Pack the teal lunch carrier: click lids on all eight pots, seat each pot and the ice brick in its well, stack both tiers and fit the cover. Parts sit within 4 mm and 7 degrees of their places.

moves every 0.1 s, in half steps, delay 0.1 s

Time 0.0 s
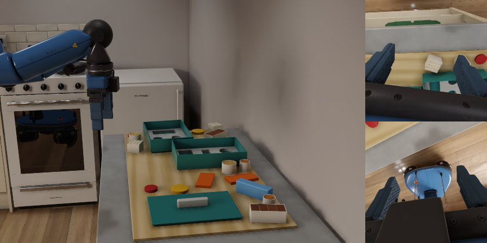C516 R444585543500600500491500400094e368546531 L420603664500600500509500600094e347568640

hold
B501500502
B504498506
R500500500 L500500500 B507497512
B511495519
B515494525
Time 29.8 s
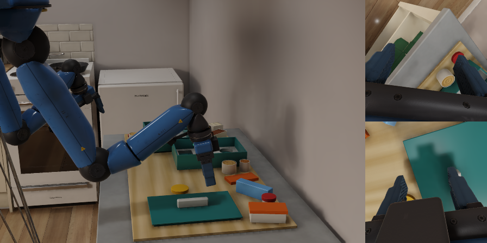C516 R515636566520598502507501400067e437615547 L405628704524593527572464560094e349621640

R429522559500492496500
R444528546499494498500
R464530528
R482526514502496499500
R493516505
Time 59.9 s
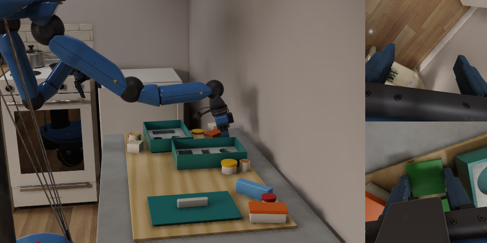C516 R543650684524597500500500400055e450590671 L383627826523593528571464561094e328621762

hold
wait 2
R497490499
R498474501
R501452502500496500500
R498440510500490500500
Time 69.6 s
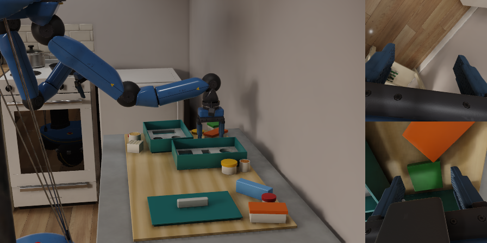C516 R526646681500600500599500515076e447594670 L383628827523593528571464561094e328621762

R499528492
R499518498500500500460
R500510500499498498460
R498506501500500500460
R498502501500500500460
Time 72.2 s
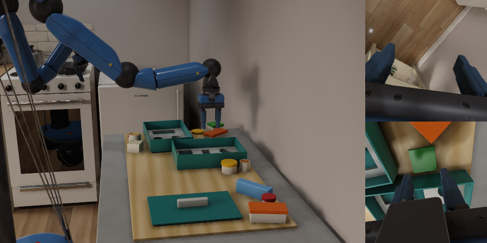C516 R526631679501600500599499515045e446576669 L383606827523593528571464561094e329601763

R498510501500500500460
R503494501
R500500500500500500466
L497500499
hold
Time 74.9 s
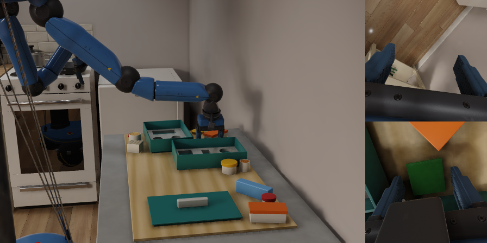C516 R524650679496597524599500514076e448578662 L383610826523593528571464561094e329605763

hold
hold
R500498500500500500460
R500500500500500500490
R500500500500500500490
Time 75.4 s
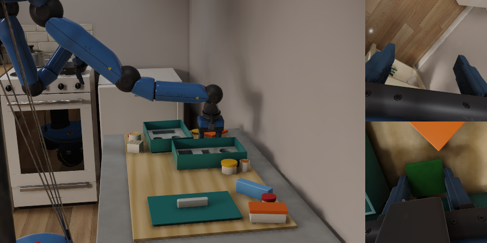C516 R524651679496597524599500514055e448578662 L383610826523593528571464561094e329605763

R499498498500500500490
hold
R500500500
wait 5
R498498501
hold
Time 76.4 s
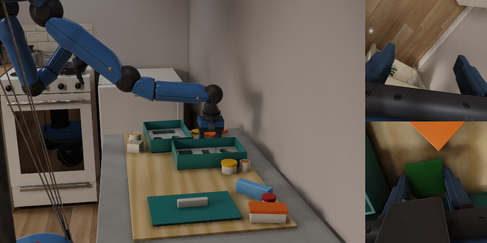C516 R524651679496597524599500514055e448578662 L383610826523593528571464561094e329605763

hold
R500500500
hold
R500492500
R500478500
R498460501500502500500
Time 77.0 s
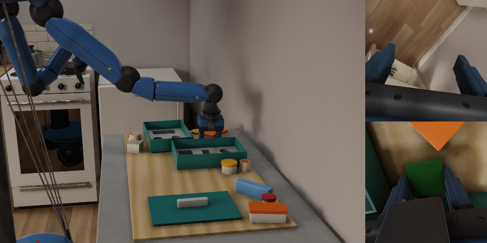C516 R524649679496597524599500514055e448578662 L383610826523593528571464561094e329605763

R498440501
R489432500500504500500
R475436498502508499500
R448448496502512499500
R423458494500512500500
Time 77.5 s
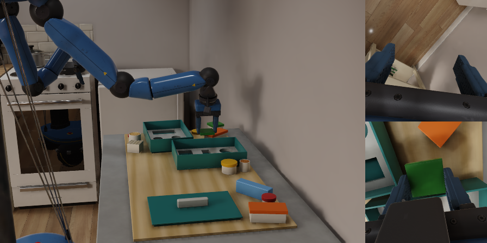C516 R520633679499597525600499509055e443583662 L383610826523593528571464561094e329605763

R405470493502514499500
R398478491504514494500
R398486491504514489500
R398492491505514487500
R398494491503514488500
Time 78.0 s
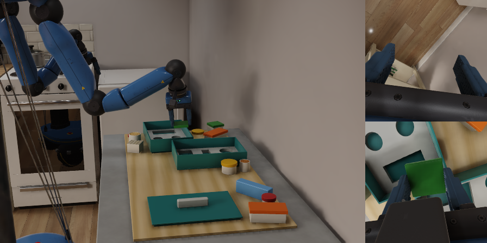C516 R494626677510596526599491495055e418600661 L383610826523593528571464561094e329605763

R397496492502514495500
R395500493504514498500
R397504492504514498500
R400506491503514501500
R409512491501514506500
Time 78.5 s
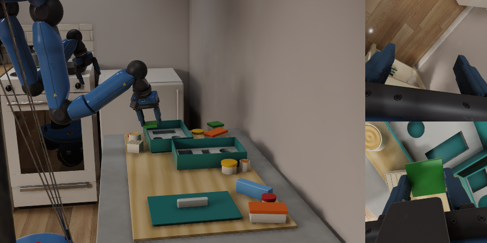C516 R466625675519594527597486481055e387608660 L383610826523593528571464561094e329605763

R430524495499510509500
R455536497498506512500
R478538499498504512500
R493534499499502509500
R500524500
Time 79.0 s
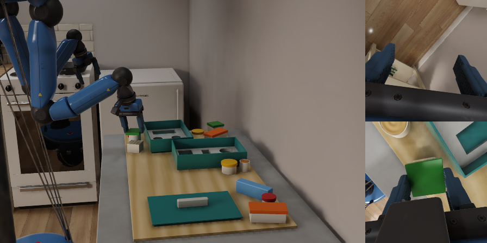C516 R452633674513596525596494474055e370608660 L383610826523593528571464561094e329605763

R500510500499500503500
hold
hold
hold
R501508497499500503500
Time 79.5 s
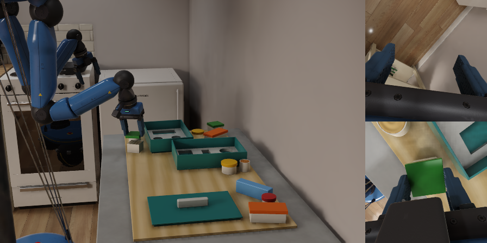C516 R452635674511596525596496474055e371608660 L383610826523593528571464561094e329605763

R499516498498500505500
R499520498499500507500
R500522500
R500520500
R500516500
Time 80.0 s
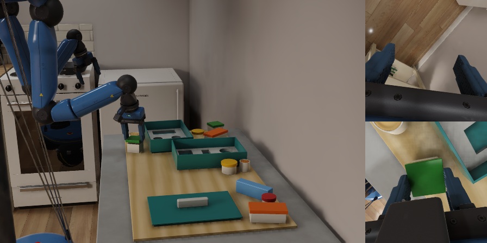C516 R452641673507597524597500474055e372608660 L383610826523593528571464561094e329605763

R500514500
R500514500
R500516500
R500520500
R500526500498500501500
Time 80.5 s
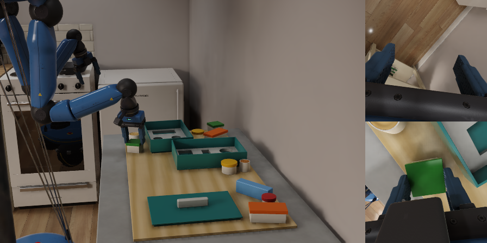C516 R452643673508597524597499474055e370607660 L383610826523593528571464561094e329605763

R500530500
R500532500
R500528500
R500516500
R498502501
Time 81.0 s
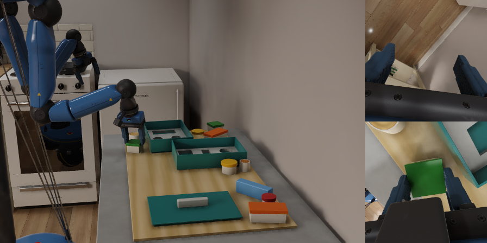C516 R452644673508597524597498474055e370607660 L382610827523593527571464561094e329605763

R498492501
R497480499
R497472499
R500472500
R500482500
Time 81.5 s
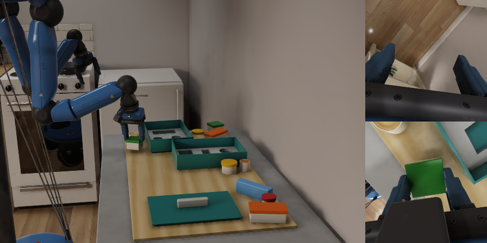C516 R451640673507597523597499474055e371608660 L383610826523593528571464561094e329605763

hold
hold
hold
hold
R500510500
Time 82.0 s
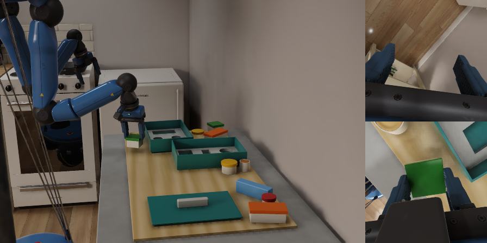C516 R452638673507597523597499474055e372608660 L383610826523593528571464561094e329605763

R500520500
R500522500
R500520500
R500514500
R500508500500500500514
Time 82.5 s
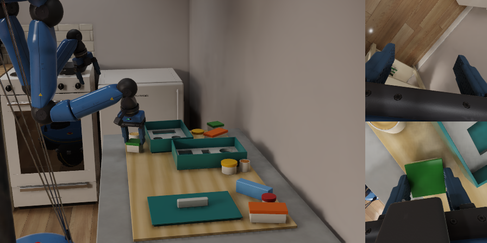C516 R452644673507597523597499474055e371608660 L383610826523593528571464561094e329605763

hold
R497500499
hold
R500498500
hold
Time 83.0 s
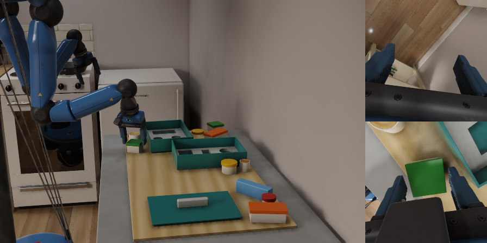C516 R452644673507597523597499474069e370608660 L383610826523593528571464561094e329605763

hold
hold
hold
R502486499
R502470499
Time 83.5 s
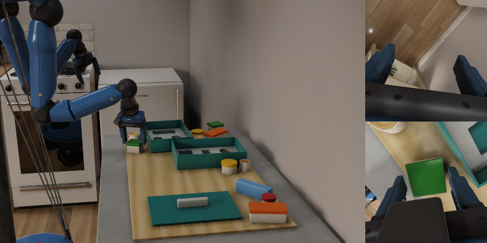C516 R451643673507597523597500474069e370608660 L383610826523593528571464561094e329605763

R500452500502500495500
R502442504504502489507
R515450515502506490500
R535464531501508493500
R556478550502508499500
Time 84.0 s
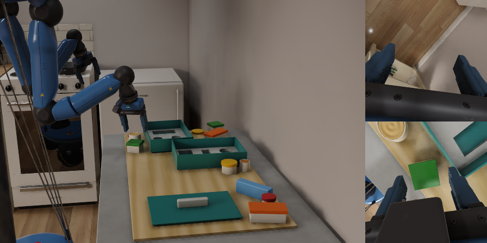C516 R454631676514596524595494471075e373608660 L383610826523593528571464561094e329605763

R573488562501510506500
R579496568501512506500
R581498572501514506500
R578498571499514507500
R578498571498512505500
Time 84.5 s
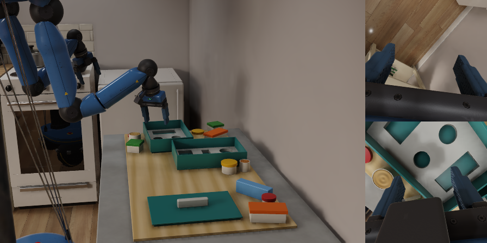C516 R475628694511597523592498460076e395607663 L383610826523593528571464561094e329605763

R579500573499512503500
R581500572500512500500
R581504572502514499500
R581510572501514497500
R579518568501512497500
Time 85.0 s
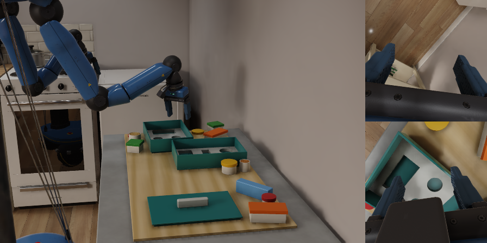C516 R497629714512597521586500449076e418599674 L383610826523593528571464561094e329605763

R576528565502512499500
R562542552501512497500
R544550536501510497500
R524544520502508499500
R509532505
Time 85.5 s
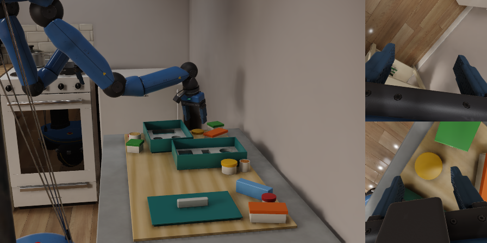C516 R514639729514597519581500441076e432588684 L383610827523593528571464561094e329605763

R501518497499502498500
R499506498
hold
hold
R504510498
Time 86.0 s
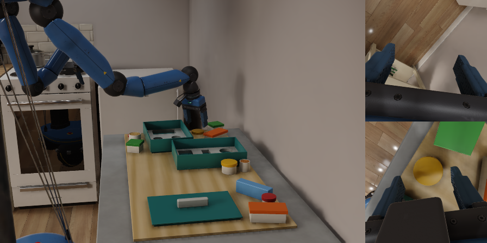C516 R514642729515597519580500439076e433587684 L383610826523593528571464561094e329605763

R506518499
R504526500
R500532500
R500526500
R500514500502500499460
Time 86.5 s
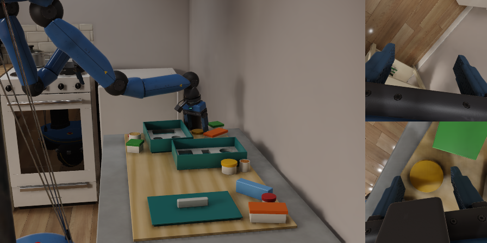C516 R515649729515597519579500439076e434586685 L383610826523593528571464561094e329605763

R500508500500500500460
R499506498500500500460
R500502500
R500500500500500500460
R500500500500500500490
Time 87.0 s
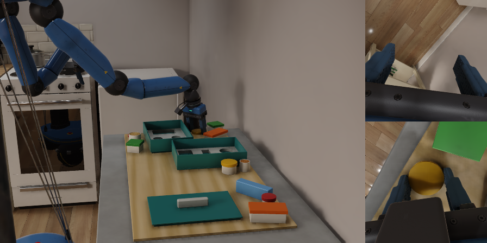C516 R515651729515597519580500439055e434586685 L383610826523593528571464561094e329605763

R500500500500500500490
R500500500500500500490
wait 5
R500486500
R497468499
R495446498
R489430496
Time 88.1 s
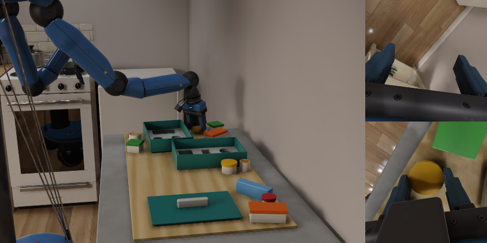C516 R515646729515597519579500439055e434587685 L383610826523593528571464561094e329605763

R476432491
R462446484
R445468474
R429488467
R414498463
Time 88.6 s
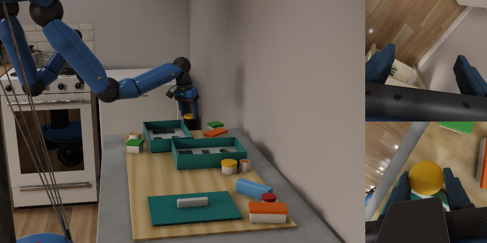C516 R505632724515597519579500439055e427592681 L383610827523593528571464561094e329605763

R404500459
R401502458
R401502458
R403502457
R403502457
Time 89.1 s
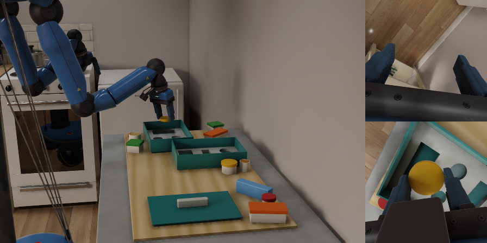C516 R479632713516597520579500439055e405604671 L383610826523593528571464561094e329605763

R401502458
R403502457
R416506462
R431512471
R455518480
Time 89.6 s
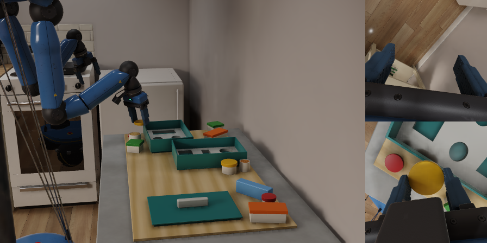C516 R454632702515597519579500439055e381608660 L383610826523593528571464561094e329605763

R478520490
R492514497
hold
hold
hold
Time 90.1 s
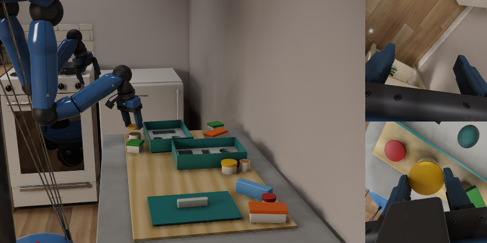C516 R449636700515597519580500439055e373608657 L383610826523593528571464561094e329605763

R500512500
R500524500
R500526500
R500522500
R500518500
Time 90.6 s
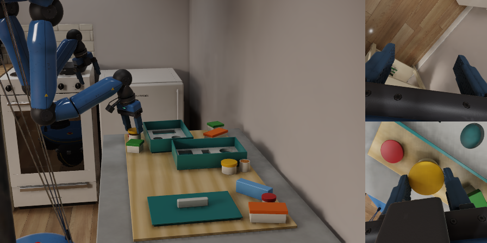C516 R449641700515597519580500439055e372608656 L383610826523593528571464561094e329605763

R500516500
R497520499
R498520501
R499526498
R499532498
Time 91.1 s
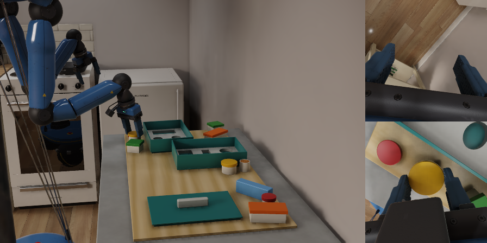C516 R449644700516597520580499439055e370607655 L382610826523593528571464561094e329605763

R499530498
R499522498
R499506498
R499492498
R500482500
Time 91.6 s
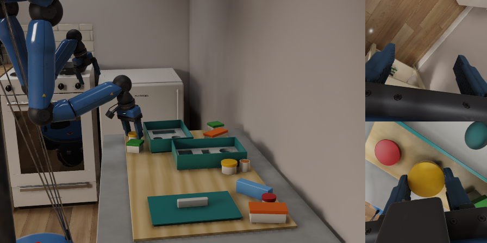C516 R449645700515597520580500439055e370607655 L383610826523593528571464561094e329605763

R501474502
R498470501
R497472499
R500484500
hold
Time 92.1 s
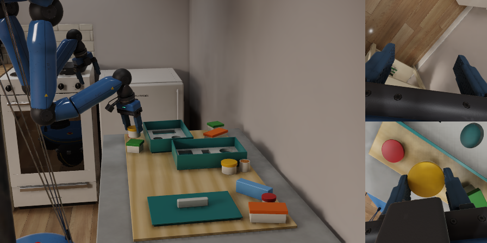C516 R449639700515597519580500439055e372608656 L383610826523593528571464561094e329605763

hold
hold
hold
R499512498498500501500
R499524498497500503500
R497528499
